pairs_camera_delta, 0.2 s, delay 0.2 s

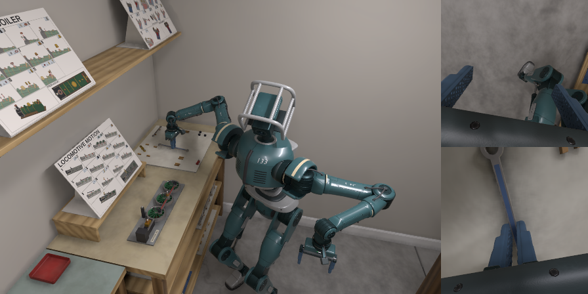R -301 -4 1993, -3 84 54, -33 51 -80, 8. L 381 478 1265, -2 84 54, -94 -20 28, 110. Base. Camera 1107, 2 -84 -54

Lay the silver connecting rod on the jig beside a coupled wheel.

R: position x=+6 y=-45 z=-81 rotation rx=+0.0 ry=-7.5 rz=-4.8 grip=-8 | L: position x=+0 y=+0 z=+0
